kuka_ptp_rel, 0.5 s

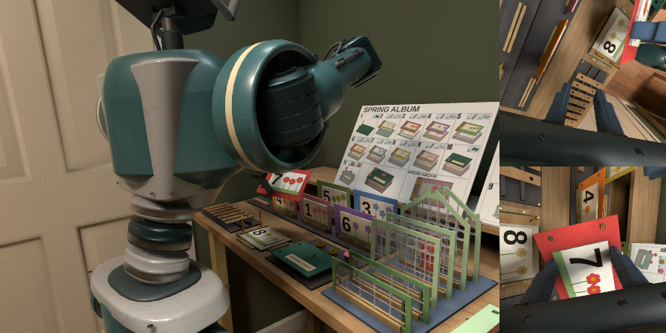R joints 105 -6 -113 110 -126 74 31, 401 113 174, 64 17 -75, 75 7 65, 71. L joints 106 35 -111 79 -64 93 -47, 493 212 226, -26 -3 -97, -96 -7 26, 32. Torso joints 405. Base. Camera -300 -516 409, 68 71 -20, 71 -70 -7

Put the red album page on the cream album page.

R: PTP_REL {A1 -7.08, A2 -0.95, A3 6.11, A4 -11.92, A5 22.47, A6 0.93, A7 -7.17}
R: GRIP(60.8)
L: PTP_REL {A1 -1.69, A2 16.30, A3 -5.69, A4 14.81, A5 -13.16, A6 -11.96, A7 -10.28}
L: GRIP(99.0)
